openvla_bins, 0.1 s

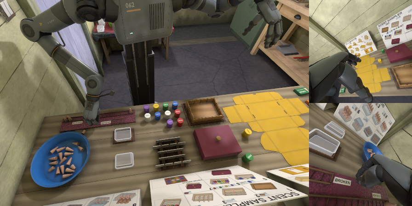R -316 103 797, -10 61 79, -20 76 -62, 0, tips 17 40 123, 24 52 125, 6 44 75, -13 40 67. L 444 -281 636, 1 63 78, -50 -67 55, 96, tips 17 13 122, 29 -106 123, 6 -107 125, -18 -107 121. Base. Camera 1551, -1 -62 -78

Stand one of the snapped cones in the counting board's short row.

128 128 128 128 128 128 0 128 123 129 128 132 129 128 128 128 128 128 128 128 128 128 128 128 128 255 128 128 128 128 128 128 128 128 128 128 128 128 128 128 128
